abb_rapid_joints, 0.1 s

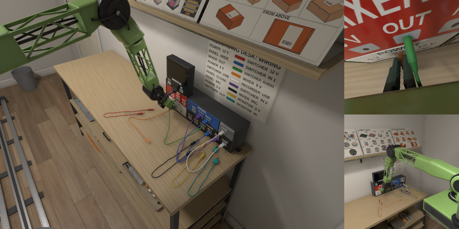R joints -11 76 86 9 -20 -5, 1050 182 848, 60 6 -80, 11 -99 0, 9. Torso joints 971. Base. Camera 483 -692 1676, 41 65 -65, 85 -53 1
MoveAbsJ [-11.1,76.5,86.3,9.1,-19.9,-4.9], vmax, fine, tool0;
g_MoveTo 8.8;
Set_torso [971.0];
Set_base [0.0,0.0,0.0];

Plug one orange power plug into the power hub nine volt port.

MoveAbsJ [-11.2,76.4,86.7,9.5,-20.5,-5.0], vmax, fine, tool0;
g_MoveTo 0.4;
